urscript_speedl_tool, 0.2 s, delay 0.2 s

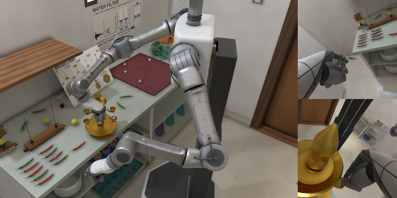R -248 1015 1162, 1 100 1, 97 0 -26, 0, tips 17 43 135, 18 59 136, 7 47 72, -11 45 64. L -177 985 734, 0 100 0, 100 0 -3, 0, tips 27 -85 102, 31 -119 131, 6 -43 70, -11 -41 64. Base. Camera 1189, 1 60 80, 100 -2 0

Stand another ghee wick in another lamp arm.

speedl(in_tool([0.000, 0.000, 0.000, 0.00, 0.00, 0.00]), a=5) # right
rq_move(255) # right
set_thumb([0.000, 0.000, 0.000]) # right
set_index([0.000, 0.000, 0.000]) # right
set_middle([0.001, 0.000, 0.005]) # right
set_ring([0.000, 0.000, 0.000]) # right
speedl(in_tool([0.000, 0.000, 0.000, 0.00, 0.00, 0.00]), a=5) # left
rq_move(255) # left
set_thumb([0.000, 0.000, 0.000]) # left
set_index([0.000, 0.000, 0.000]) # left
set_middle([0.000, 0.000, 0.000]) # left
set_ring([0.000, 0.000, 0.000]) # left
set_base([0.000, 0.000, 0.00])
